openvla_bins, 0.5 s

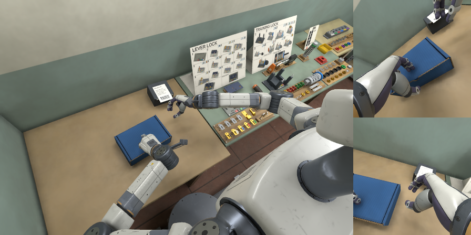R -19 -26 967, -51 64 57, -49 -76 42, 32, tips 15 23 124, 24 70 125, 7 70 125, -10 40 66, -21 39 60. L -121 141 911, -19 43 88, 56 79 -26, 54, tips 15 -13 124, 24 -81 125, 6 -83 125, -10 -40 66, -21 -39 59. Base. Camera 934, 12 -52 -84

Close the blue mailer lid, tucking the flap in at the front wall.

128 125 132 150 133 136 58 129 133 127 128 125 128 128 126 127 128 128 127 128 128 127 127 119 113 127 130 131 115 128 124 128 128 131 128 128 131 128 128 128 128 128 128 128 128 128 128
